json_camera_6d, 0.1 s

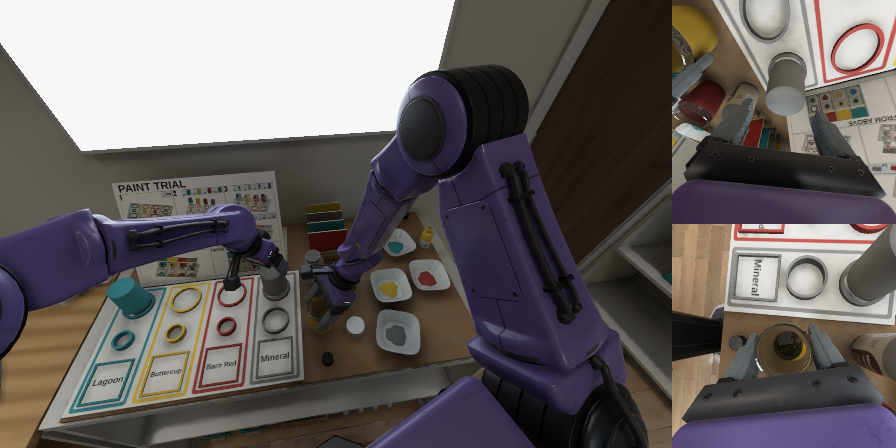R -46 217 640, -46 75 47, -39 -65 65, 65. L -172 101 662, 12 47 88, -93 -26 26, 83. Base. Camera 684, 0 -71 -70
{"right": {"position": [-0.046, 0.217, 0.640], "rotation": [-0.796, -0.115, -0.594, -0.393, -0.649, 0.652], "gripper": 0.065}, "left": {"position": [-0.172, 0.101, 0.662], "rotation": [-0.354, 0.844, -0.404, -0.928, -0.262, 0.264], "gripper": 0.083}, "base": [0.000, 0.000, 0.000]}

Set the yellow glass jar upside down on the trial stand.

{"right": {"position": [-0.046, 0.217, 0.640], "rotation": [-0.796, -0.115, -0.594, -0.393, -0.648, 0.652], "gripper": 0.056}, "left": {"position": [-0.172, 0.099, 0.662], "rotation": [-0.353, 0.843, -0.406, -0.928, -0.261, 0.265], "gripper": 0.083}, "base": [0.000, 0.000, 0.000]}
